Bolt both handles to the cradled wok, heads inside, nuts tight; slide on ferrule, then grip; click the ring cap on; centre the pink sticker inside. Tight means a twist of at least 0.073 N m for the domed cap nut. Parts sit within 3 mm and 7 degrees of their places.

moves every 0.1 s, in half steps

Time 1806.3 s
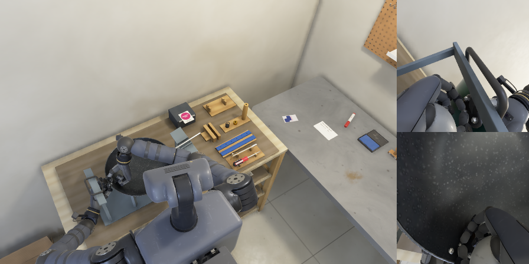C552 R405833431429553454561579495000t517535606i519554608m507544566r490542559l478541553e501798436 L404834433580463548551500414000t518463607i519445608m507456568r490459560l478459555e374800333

R499498497441536465500
R499500497471518482500t502507497i501495497m500501498r500501498
R499500497491504496500
hold
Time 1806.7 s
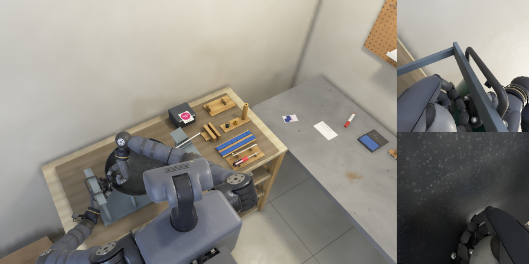C552 R405833431429552452568568473000t517535606i519553607m507545564r490543557l478542552e496796434 L404834433580463548551500414000t518463607i519445608m507456568r490459560l478459555e374800333

hold
hold
hold
R500502500527484514500t501504498i501498499
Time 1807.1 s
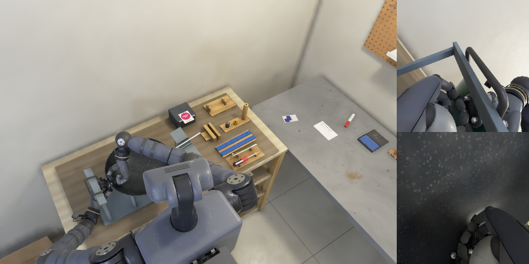C552 R405833431429552452568569475000t517535606i519553607m507545564r490543557l478542552e495796434 L404834433580463548551500414000t518463607i519445608m507456568r490459560l478459555e374800333

R501502503554468531500t499500500i500499500
R504502502567458541500t500498500i500503501e558514522
R505504502572454544500t500496500i499505501
R504502502574454544500t500496501i499505501
